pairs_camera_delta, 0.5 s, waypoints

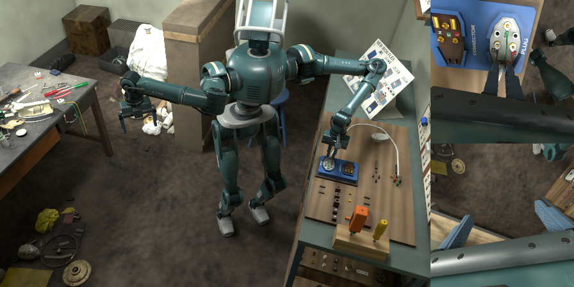R -296 -68 1386, 0 72 69, 94 -25 25, 110. L 539 52 1636, 1 73 68, -89 -30 33, 13. Base. Camera 1253, 0 -72 -69

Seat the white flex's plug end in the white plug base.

L: position x=+0 y=+3 z=+3 rotation rx=+0.0 ry=-0.1 rz=+0.0 grip=-6 | base forward=+0 left=+0 turn_left=+0.0
